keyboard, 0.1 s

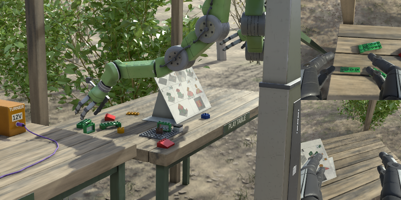R 445 246 2555, -52 58 63, 77 -1 64, 126, tips 18 -74 147, 18 74 147, -18 74 147, -18 -74 147. L -278 490 2025, -54 78 32, 51 0 86, 77, tips 18 47 147, 18 -46 146, -18 -47 147, -18 46 147. Base. Camera 585, 0 21 98, 100 0 0

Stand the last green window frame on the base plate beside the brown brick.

L> f4
